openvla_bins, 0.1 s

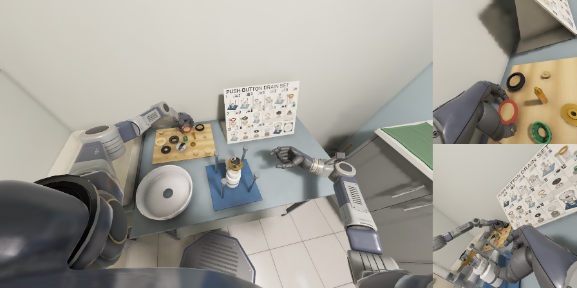R 247 64 602, -97 24 -1, -20 -77 61, 29, tips 15 16 124, 15 77 125, 6 44 75, -10 40 66, -22 39 59. L -181 -95 888, 0 62 79, -61 62 -49, 50, tips 15 -13 124, 23 -78 125, 6 -78 125, -10 -40 61, -21 -40 55. Base. Head 13 52. Camera 664, 0 -62 -79

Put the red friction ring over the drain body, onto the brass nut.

128 128 128 128 128 128 78 128 128 128 128 128 128 128 128 128 128 128 128 128 128 128 130 123 118 128 128 128 94 128 128 128 128 128 128 128 128 128 128 128 128 128 128 128 128 128 128 128 128
